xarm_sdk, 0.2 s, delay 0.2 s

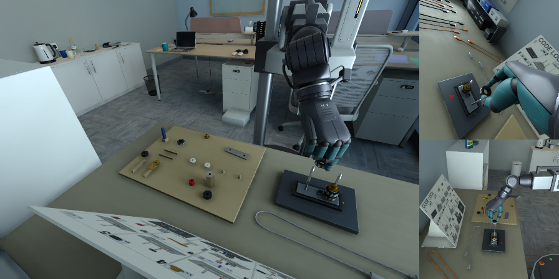R 676 151 142, -5 6 -100, 84 54 -1, 5, tips 15 30 122, 15 68 123, 7 33 75, -8 29 68, -17 31 60. Base. Camera 1068 87 443, -70 -40 -59, -46 89 -6
arm.set_servo_cartesian([676.3, 150.6, 141.5, -179.2, -4.4, 122.9])
arm.set_gripper_position(48)
arm.move_thumb(14.9, 30.1, 121.7)
arm.move_index(15.5, 67.6, 122.9)
arm.move_middle(6.5, 33.0, 74.8)
arm.move_ring(-7.9, 29.0, 67.5)
arm.move_little(-16.7, 30.6, 59.6)
base.move(0.0, 0.0, 0.0)

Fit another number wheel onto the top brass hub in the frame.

arm.set_servo_cartesian([673.1, 193.9, 139.1, -179.9, -5.6, 142.4])
arm.set_gripper_position(0)
arm.move_thumb(15.2, 37.6, 119.6)
arm.move_index(16.3, 60.8, 121.9)
arm.move_middle(6.5, 32.9, 74.5)
arm.move_ring(-8.2, 29.1, 65.4)
arm.move_little(-16.1, 30.9, 61.3)
